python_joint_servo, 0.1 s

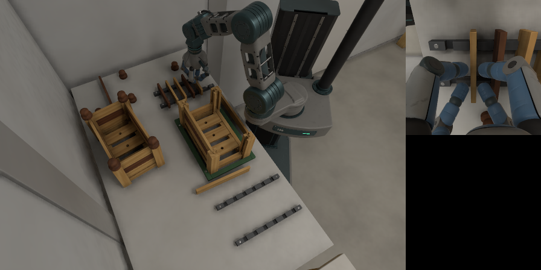R joints 51 74 16 113 0 52 -26, -38 -418 69, 0 0 -100, -15 -99 0, 28, tips 0 -23 158, 23 0 157, 0 23 157, -24 0 158. Torso joints 587. Base. Camera 809 -260 979, -51 -7 -86, -15 99 1
arm.servo_j([0.890, 1.290, 0.279, 1.964, 0.004, 0.900, -0.459])
arm.gripper.move(0.028)
arm.move_thumb(0.000, -0.023, 0.158)
arm.move_index(0.023, 0.000, 0.157)
arm.move_middle(0.000, 0.023, 0.157)
arm.move_ring(-0.024, 0.000, 0.158)
torso.move(0.587)
base.move(0.000, 0.000, 0.000)

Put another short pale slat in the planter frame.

arm.servo_j([0.886, 1.293, 0.316, 1.982, 0.003, 0.845, -0.459])
arm.move_thumb(0.000, -0.023, 0.157)
arm.move_index(0.024, 0.000, 0.157)
arm.move_middle(0.000, 0.024, 0.157)
arm.move_ring(-0.024, 0.000, 0.157)
